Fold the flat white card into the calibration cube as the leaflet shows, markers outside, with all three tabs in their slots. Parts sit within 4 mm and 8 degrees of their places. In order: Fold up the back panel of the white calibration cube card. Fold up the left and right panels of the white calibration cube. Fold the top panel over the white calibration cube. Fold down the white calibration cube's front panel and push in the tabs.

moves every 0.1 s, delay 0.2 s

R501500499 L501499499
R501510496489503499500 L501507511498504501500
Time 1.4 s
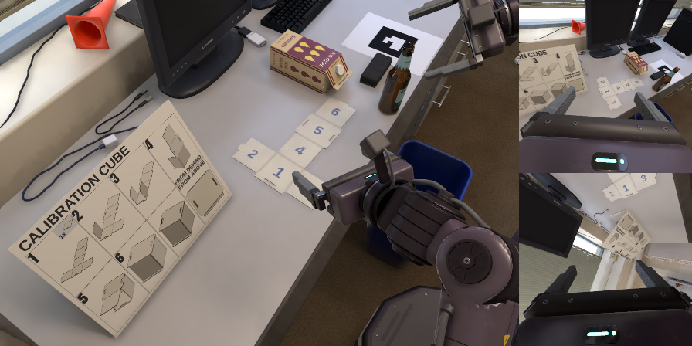C555 R573624412411545504517541410110e690632439 L528630350467552579591495541110e538629233

R500527492473508497500 L500520529495510501500
R499537490464512495500 L499529540493513501500
R499539489461513493500 L499532542493513502500
R500539488462514493500 L500533540493514502500
R501539487463515492500 L501533538493514502500
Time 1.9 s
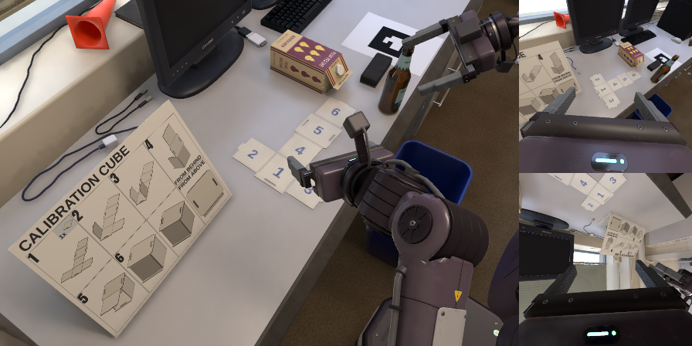C555 R572639408414551494502492400110e693636438 L527641366480559578597500525110e532626243

R501538487463515490500 L501534536493514502500e486493534
R500538487463515489500 L500536535493514501500
R500539488464516488500 L499536535493514501500
R500538488465516487500 L500537535494514502500
R500537488466517485500 L500537534494514502500
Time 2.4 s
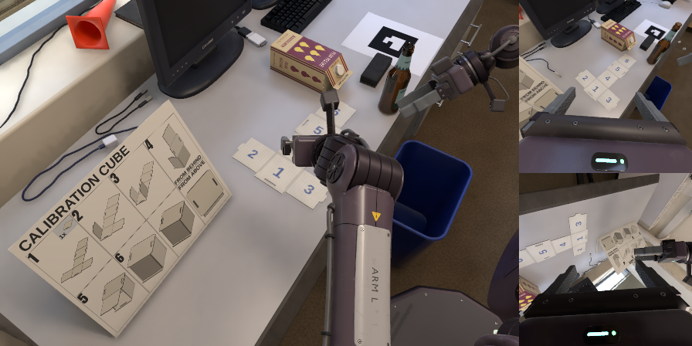C555 R571661402421558480467432434110e695641438 L527661387499570571600504498110e524623263

R500538488466517484500 L500538533493514502500
R500538488467518483500 L499538532493514502500
R501538487468518482500e490506505 L499538532493514501500
R500538488469519481500e488506505 L499538531493513501500
R500538488470519480500e486509505 L499538530493513502500
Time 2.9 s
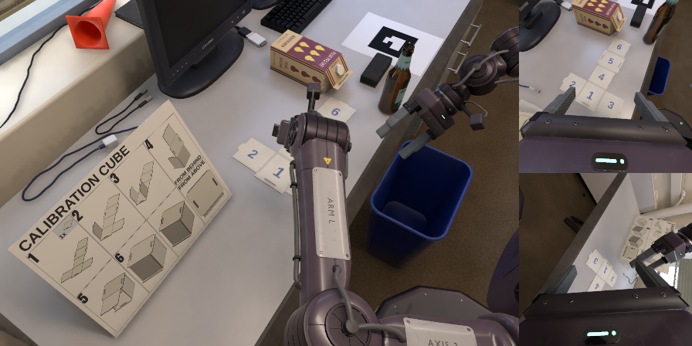C555 R571683395431563465432426501110e692645439 L526683406515579559595505470110e522625289

R501538488471519479500e485510505 L499539530493514502500
R501537488472519478500 L499539529493514502500
R500535488474518478500 L499537527494512502500
R500532489477517479500 L499534524494511502500
R500527491482515481500 L499528520495510502500e538518552
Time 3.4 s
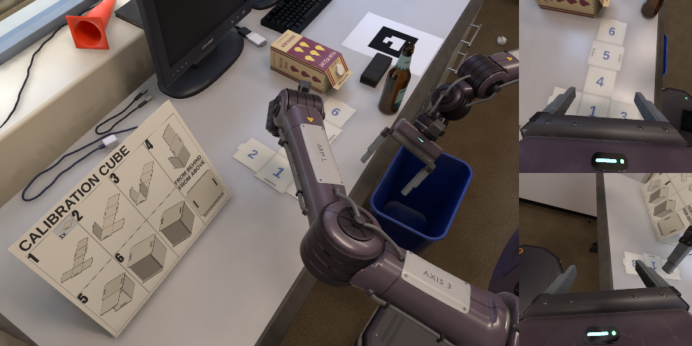C555 R571704389442566452423475559110e684651442 L526705423526587542584501446110e532630321

R501515494490508489500 L499513512
L499502502500501501500
hold
L500499497
hold
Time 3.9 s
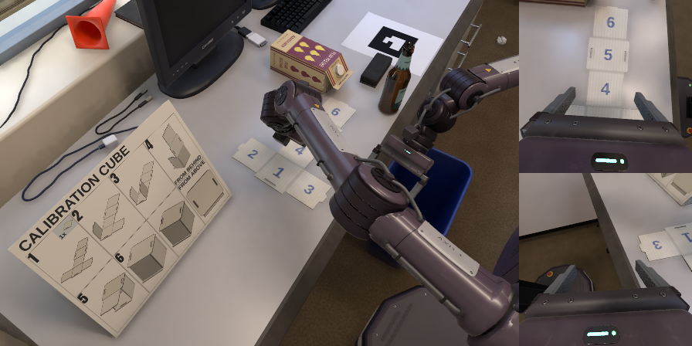C555 R571712387447567448430500571110e680654442 L525713429528589535578500438110e542635334

R500500500
L501499497
hold
hold
R500499499500501500500 L501499498
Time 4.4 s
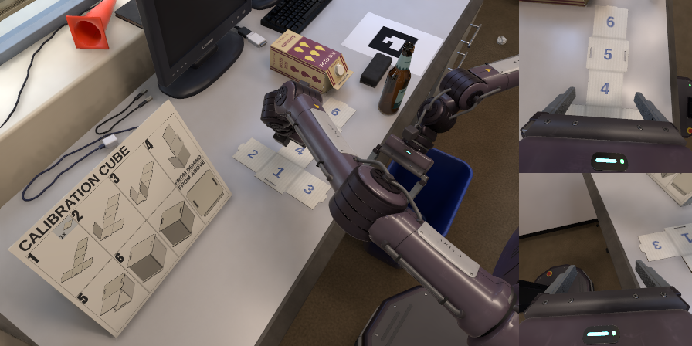C555 R571712387447567448430500571110e680654442 L525713429528589535578500438110e541635334

hold
hold
L504509502
L508526507
L509532508
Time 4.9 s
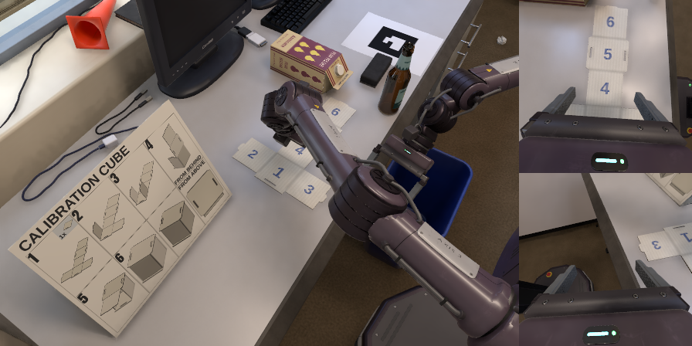C555 R571712387447567448430500572110e680654442 L526714430528589535578500438110e542636334

L507525506
L504517502
L502510499501500500460
L500504498501500500460
L500501497500500500460
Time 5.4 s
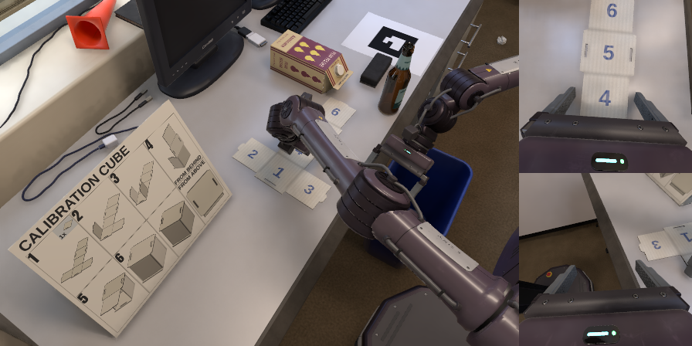C555 R571712387447567448430500572110e680654442 L529727433528589535578500438110e546645339

hold
R500500499 L500501498500500500460
L500501498500500500460
L501501498500500500490
L501501498500500500490
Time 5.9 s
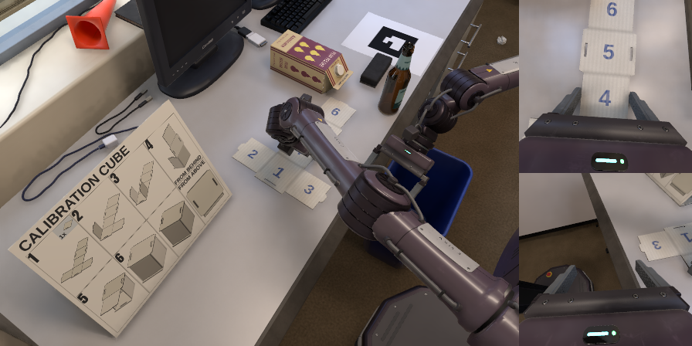C555 R571712387447567448430500572110e680654442 L528727433529589536578500438089e547645339

L501501498500500500490
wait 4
L499495490502500499500
L499486483505500496500
L501475484510500492500
L503468486514502488500
L504463486518503485500
R498502500 L503461483521503483500
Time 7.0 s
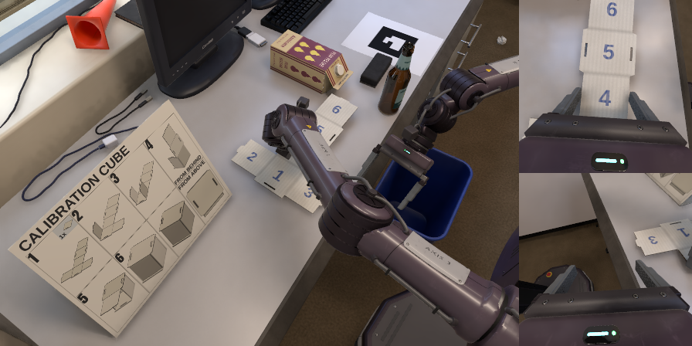C555 R571712387447567448430500572110e680654442 L528720428536582545578500438089e532641324

R486513505 L500463479521503481500
R472523511 L498466476521504481500
R461524516 L496471474521504481500
R456519519 L494475473520504482500
R454513521 L495482475516503485500
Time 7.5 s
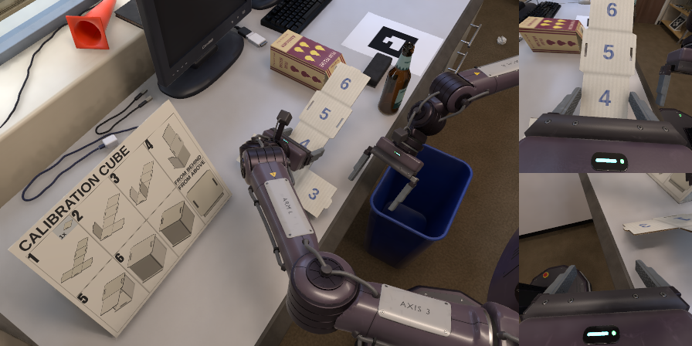C555 R562719391447567448430500572110e669658443 L528700418560544567574500433089e521650297

R453507523e455503496 L499490480512503489500
R455503522e456499494 L503500487506503494500
R459501520e458498492 L504506492502503498500
R466500514 L504505496
R473499506 L503502499
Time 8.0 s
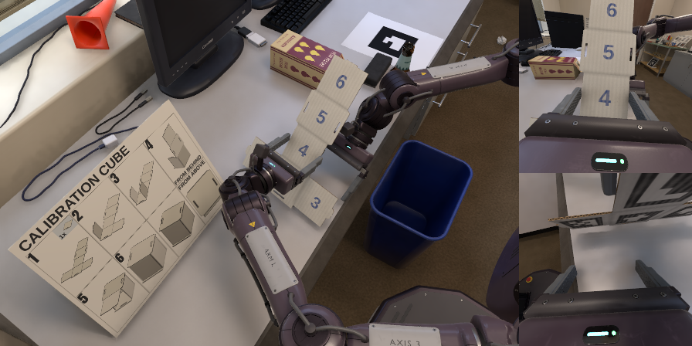C555 R534725404447567448430500571110e645660441 L527696407570516569570500429089e521659289

R481498499 L504505502497500503500
R489498495 L506508504495500505500
R496499496 L506505503496500504500
L503502501
R501499500
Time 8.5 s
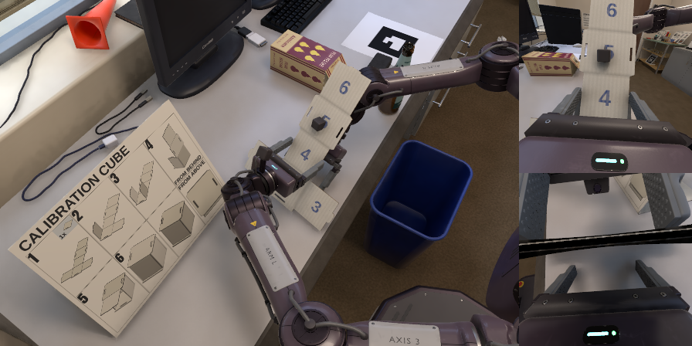C555 R524725404447567448430500572110e636660438 L529699408570522568570500428089e521657290

hold
hold
hold
L501499500
R502499499
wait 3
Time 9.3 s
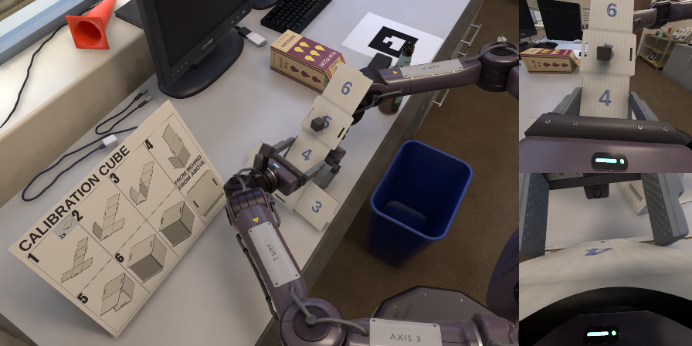C555 R524725404447567448430500572110e636660438 L529699408570523568570500429089e521657291

L502499499500500500514
L502499499500500500511
hold
hold
hold
hold
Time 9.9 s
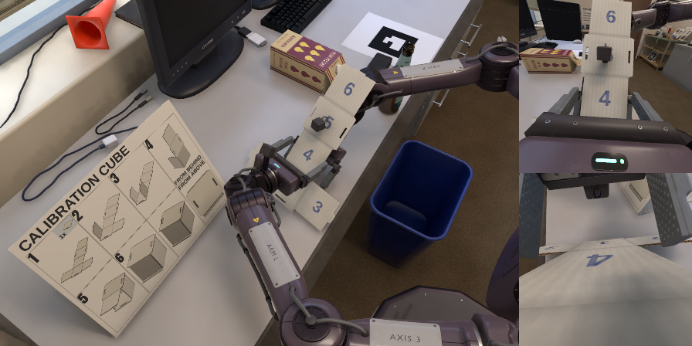C555 R525725404447567448430500572110e636660438 L529699408570523568570500429103e521657291

R500499499500499500500 L497499496
R500499498 L491497490
R500499498500499500500 L485503484498500502460
R500499498 L482516479494500507460
L481527479491499510460
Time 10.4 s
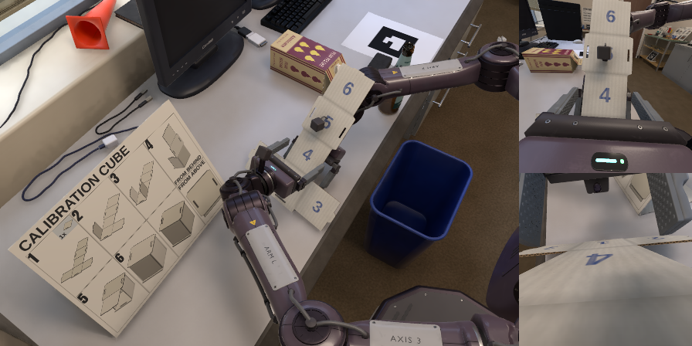C555 R524725404447567448429500571110e636660437 L525699405569524568570500429086e520656289

L484532482490499510460
L492530490492500508460
L502522500496500504460
L508515506498500501460
L509512507499500500460
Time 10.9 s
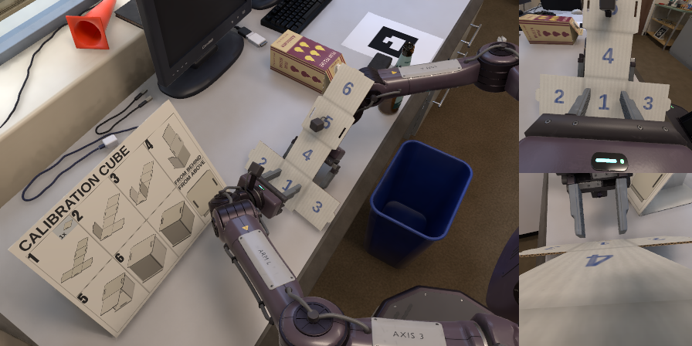C555 R524725404448567448429500571110e635660437 L518714398564543564571500429040e520652290

L507510506
L508513504
L507516504
L506516504
R499497498500500501487 L506517503
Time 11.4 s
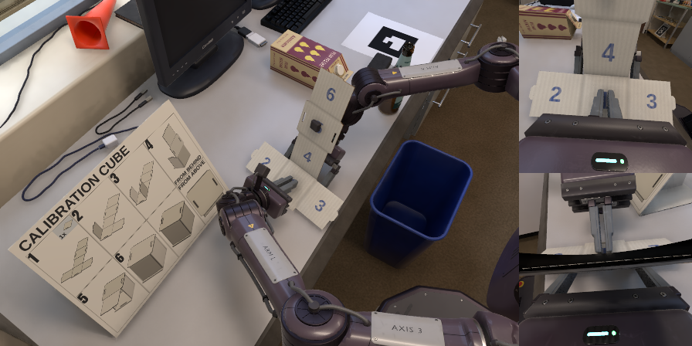C555 R524725404448567448429500571110e635660437 L521720401564543564571500429000e521655293

L505520502
R498493497500499501500 L505523502
L504525501
L504524501
R496492496 L508518500
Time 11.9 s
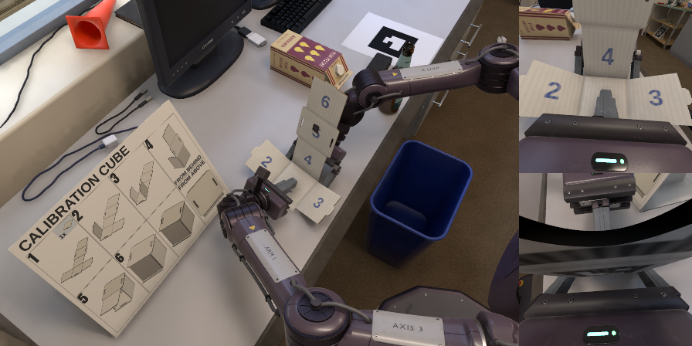C555 R525726405448567448430500571099e636661437 L521722402564541565570502429000e521657295

hold
L502505497
hold
hold
L499481496497497502500
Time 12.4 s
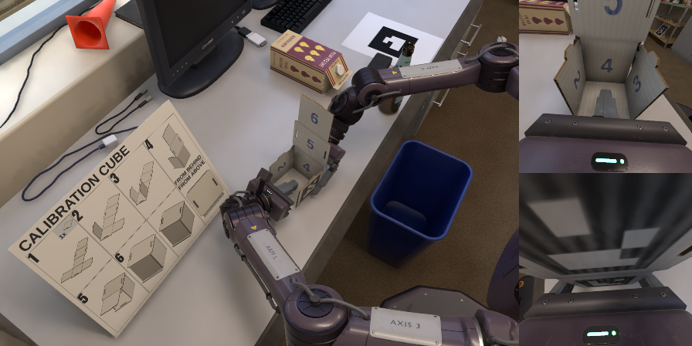C555 R524724404447567447429500571097e635660437 L522725402564543564570500429000e522658296

R501500499500500500495 L497457494496493504500e492477474
L499441495495488505500
R502499499 L505444494493483505500
L514453492492477505500
L522463489492473504500
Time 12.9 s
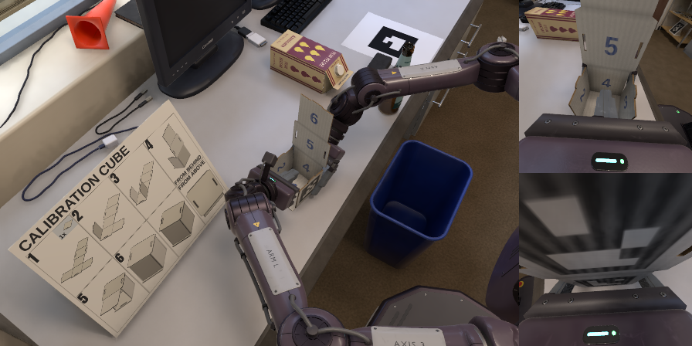C555 R524724404447566447429500571096e636660437 L522704400549552570582500443000e519647280

L531469489491468503500
L539475491490463502500
R501501500 L539482497492463501500e498480521
L534488505493466500500e497479550
R500502500 L527493514494467499500e501481573
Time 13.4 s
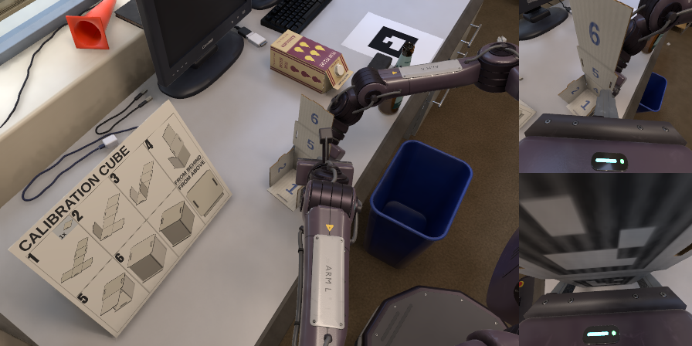C555 R524724404447566447429500571093e635660437 L539688395498566575600499503000e520639271

R500502499 L517496526496468499500e512478589
R500502499 L504497535498470500500e523473585
L485499535499475500500e527472563
L475499528499482500500e521482538
L482499514500491500500e510495518
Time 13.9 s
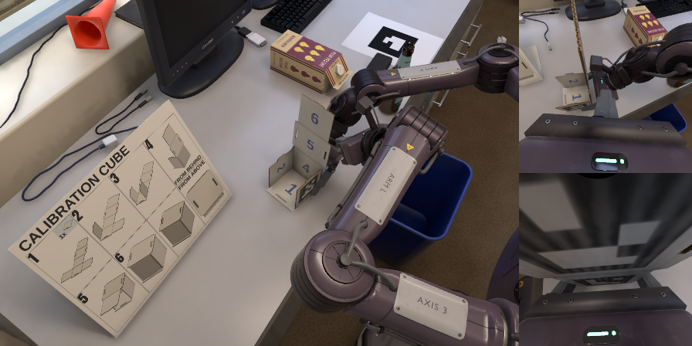C555 R524725404447566447429500571093e635661437 L543686410460571559583500556000e527625310

L494500503500497500500
hold
hold
hold
hold
R500499498
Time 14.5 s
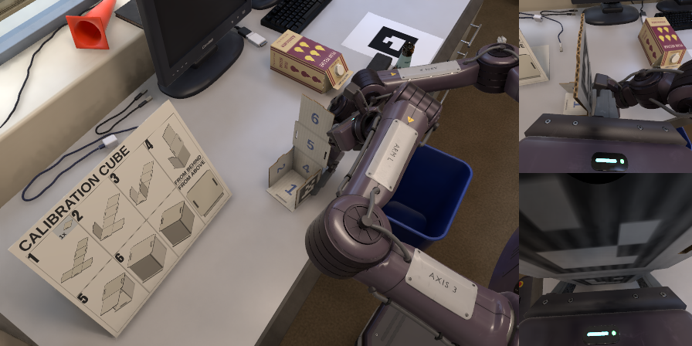C555 R524725404447566447429500571093e635661437 L538686414455571555578500563000e530623315

hold
hold
R500500499 L487500486500494500500e499493493
R500501499 L473501473500489500500e497487484
L471504470500492500500e492495478
L476510474e488505475
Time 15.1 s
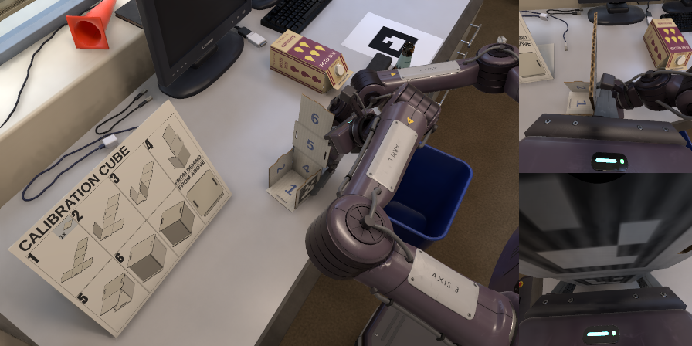C555 R524726404447566447429500571093e635661437 L533686408451571551572500569000e530620311

L480517478
L484521482
L489522487
L493519492e493517491
L497514495
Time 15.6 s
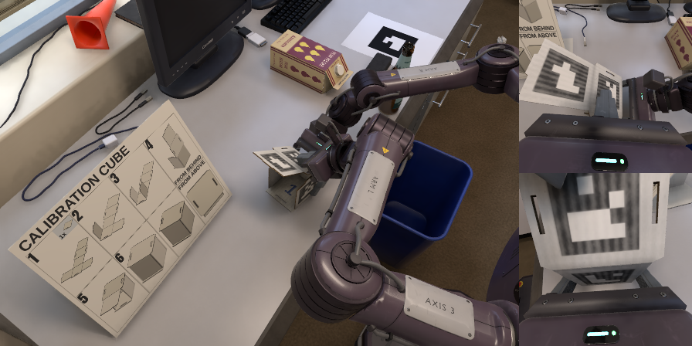C555 R524726403447567447429500571093e635661437 L522695397450571550570500571000e524625300

L499510497
R501499499 L500508498
L500506499
L501503499
R501499499500500500490 L501501499
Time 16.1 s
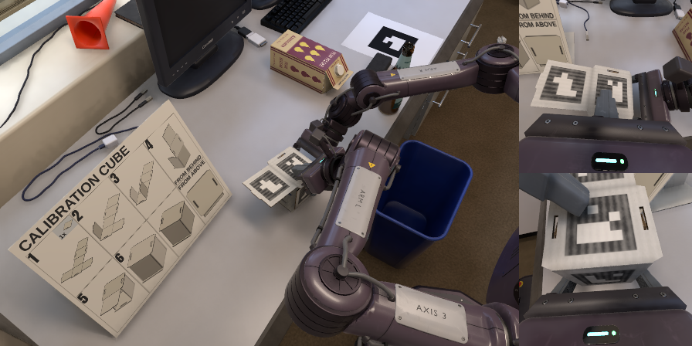C555 R524726403447567447429500571093e635661437 L521701396450571550570500571000e522629298

R501499499500500500490
R500499499500500500490
hold
hold
hold
hold
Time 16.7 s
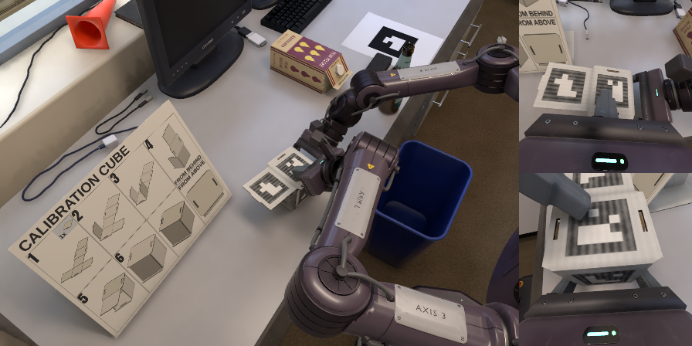C555 R524726403447567447429500570092e635661437 L521702396450571550570500571000e522629298

hold
L477497490499500493500
L453495481497501486500
L444497478497501483500
L450502481497501484500
L471514490498501490500
L493524499
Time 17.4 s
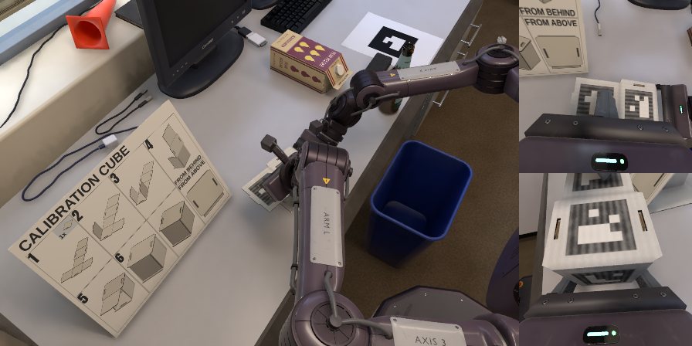C555 R523726403447567447429500571092e635661437 L499701388468583546570488571000e520632283

L506526505
L511523509e500506514
L515519513e501504518
L516514515e501507520
L517509516
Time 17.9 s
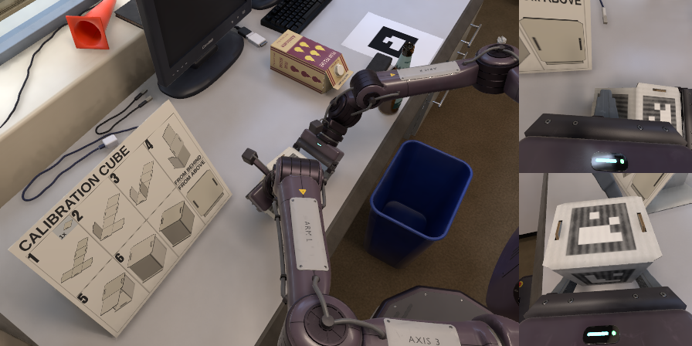C555 R524726403447566447429500571092e635661437 L501714392471584546570486570000e520636287

L515505514
L509505508
L505507503
L504510501
L504512501
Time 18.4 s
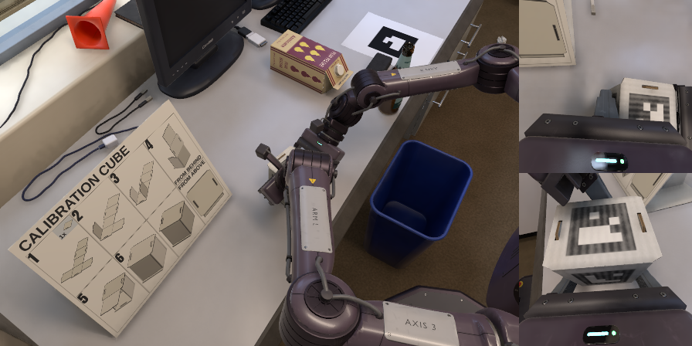C555 R524726404447566447429500571092e635661437 L505718397470584545569486571000e520638293

L504511502
L503510502
L503508501
hold
hold
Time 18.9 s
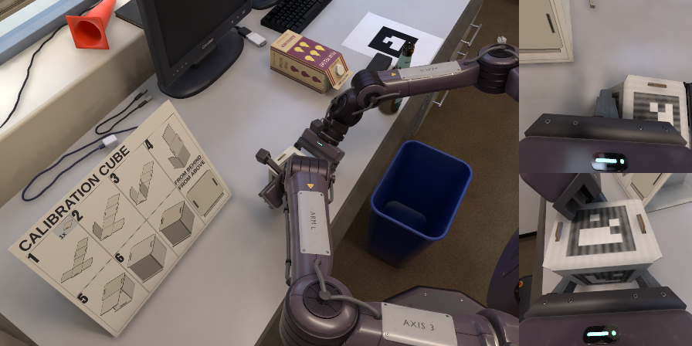C555 R524726404447567447429500571092e635661437 L506721397471584546570485570000e520640293

R499499497500500500518 L500496496
L498483491
L498464486
R502498499 L501454480
R508493505 L505457480500504504500e501480479
R514485512 L507465481500507507540e502482480
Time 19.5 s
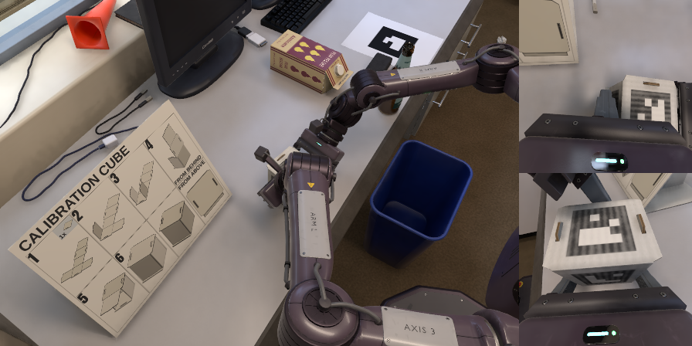C555 R524726404447567447429500571103e635661437 L505711392471584546570486570000e520635286

R519473517 L510471481499508507540
R524463517 L513474480499509507540
R534456510 L515478477500509508540
R543456500 L516483476500508507540
R541464496e538484507 L513489482499505504540
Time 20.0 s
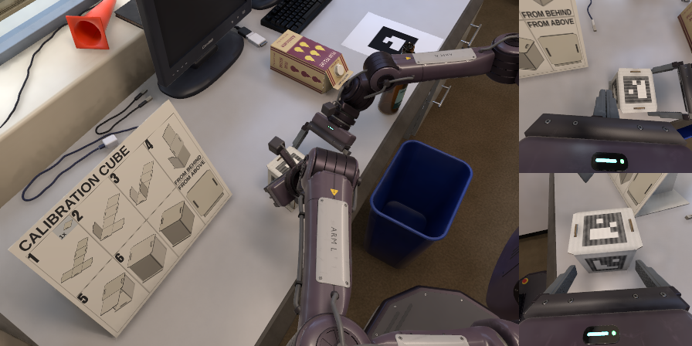C555 R533712411447567448430500571110e649654443 L510694382468580550580495560015e521628272

R531475495e528487503 L507494490500501501540
R517488497e513497501 L502498496500500500540
Re501499501 L500499498500500500540
R501500499 L500500499500500500531
hold
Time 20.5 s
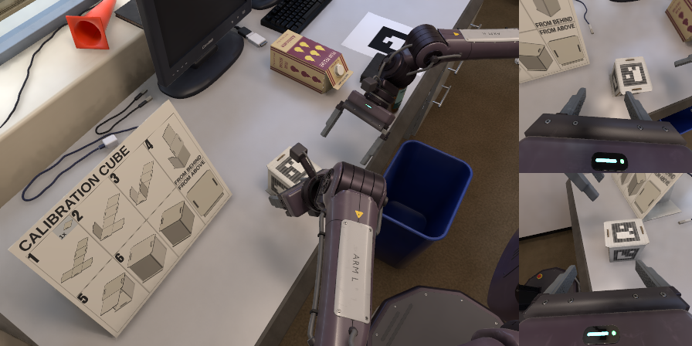C555 R550698409447567448430500571110e663649444 L515689375466579552584500555087e522627267

hold
hold
hold
hold
hold
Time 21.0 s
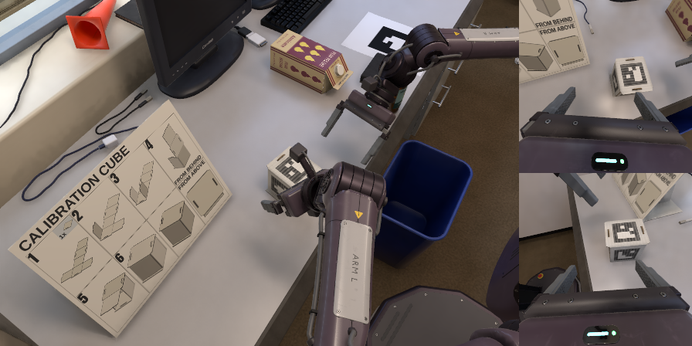C555 R550698409447567447429500571110e663649445 L515690375466579552584500555110e522628267

hold
hold
hold
hold
hold
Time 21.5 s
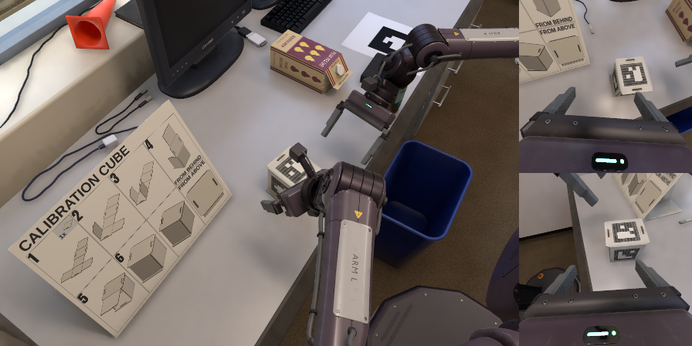C555 R550698409447567447429500571110e663649445 L515690375466579552584500555110e522628267

hold
hold
hold
hold
hold
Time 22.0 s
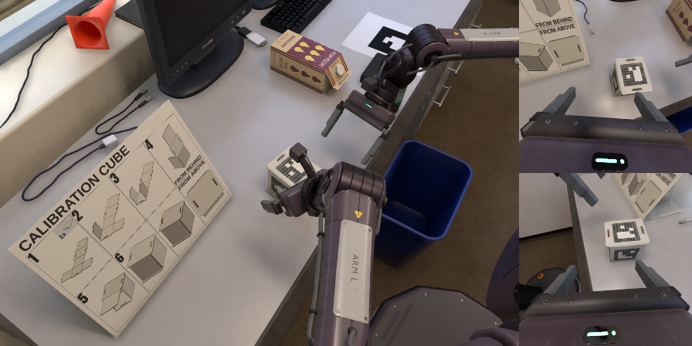C555 R550698409447567447429500571110e663649445 L515690375466579552584500555110e522628267

done
